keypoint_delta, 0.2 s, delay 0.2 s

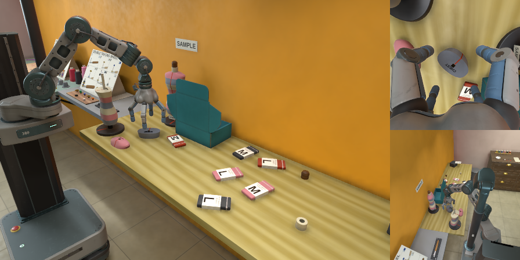R -230 549 1243, -1 100 0, 100 1 -6, 127, tips 0 -73 157, 73 0 157, 0 73 158, -73 0 157. Base. Camera 634, 0 44 90, 100 1 0

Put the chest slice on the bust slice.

R502526498507501496498498501t500500500i501500500m500500499r500500500 B500500500
